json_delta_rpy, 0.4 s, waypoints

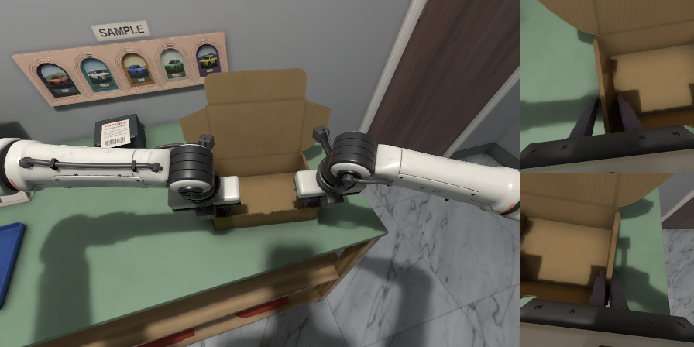R 467 -143 782, 31 3 -95, 9 -100 0, 9. L 451 95 781, 30 3 -95, 9 -100 0, 45. Base. Head -2 50. Camera 147 -3 1284, 64 -2 -77, -4 -100 0

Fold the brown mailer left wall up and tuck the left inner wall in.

{"right": {"position": {"x": 0.3, "y": -1.7, "z": 0.1}, "rotation": {"roll": -0.2, "pitch": -0.3, "yaw": -0.4}, "grip": 0.38}, "left": {"position": {"x": 0.2, "y": 0.6, "z": -0.1}, "grip": 0.08}, "base": {"forward": 0.0, "left": -0.1, "turn_left": 0.0}}
